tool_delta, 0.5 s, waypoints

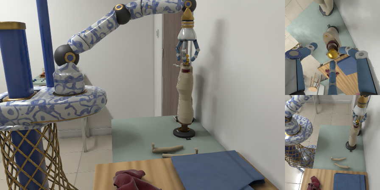R 217 129 1161, 0 100 1, 57 1 -82, 58, tips 0 -53 147, 26 14 146, -25 15 146. Base. Camera 533, 0 26 97, 100 2 0

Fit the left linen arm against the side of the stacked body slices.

R500500476500500500502t500495499i500500500m500500500 B500500500
